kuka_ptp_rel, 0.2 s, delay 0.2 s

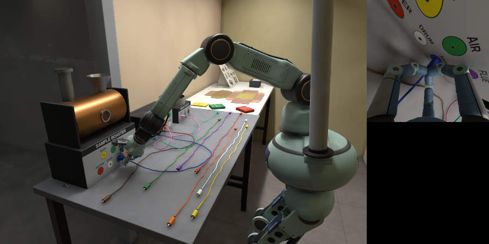R joints -34 54 82 99 -28 -9, 618 315 41, 63 -7 -78, 28 -91 30, 1, tips 0 -8 133, 7 4 131, -7 6 134. Torso joints 287. Base. Camera 4 1033 534, 40 -85 -34, -91 -42 -1

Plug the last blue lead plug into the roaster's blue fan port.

PTP_REL {A1 0.02, A2 0.03, A3 -0.05, A4 0.05, A5 0.01, A6 -0.06}
GRIP(20.7)
SET_thumb({thumb_x 0.0, thumb_y -2.7, thumb_z 0.5})
SET_index({index_x 2.3, index_y 1.4, index_z 0.6})
SET_middle({middle_x -2.7, middle_y 1.3, middle_z 0.4})
